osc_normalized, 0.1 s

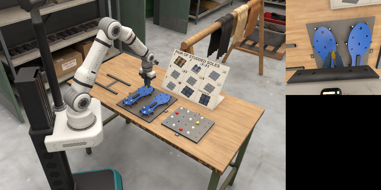R 492 293 87, 1 0 -100, 64 -77 1, 13. Base. Camera 228 -1059 1022, 14 79 -59, 99 -17 0

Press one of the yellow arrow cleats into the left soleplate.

[-0.029, 0.055, -0.020, 0.000, 0.000, 0.000, 1.00, 0.000, 0.000, 0.000]
